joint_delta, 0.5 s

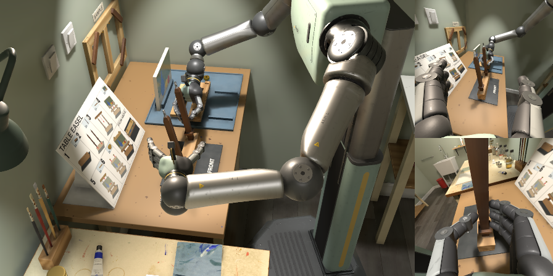R joints 8 41 -17 76 -65 26 103, 484 -194 162, 26 91 -31, 94 -32 -16, 20, tips 0 -20 144, 23 18 146, 0 18 146, -23 18 146. L joints 46 49 -46 70 -77 53 98, 535 188 356, -7 -99 -15, -100 7 -1, 126, tips 0 76 145, 23 -74 147, 0 -74 147, -23 -74 147. Torso joints 930. Base. Camera 540 1180 1249, -7 -75 -66, -99 12 -3

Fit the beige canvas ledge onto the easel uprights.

R534594457490453548359541t500478500i500522500m500522500r500522500 L502499498498499501499500 B500500500
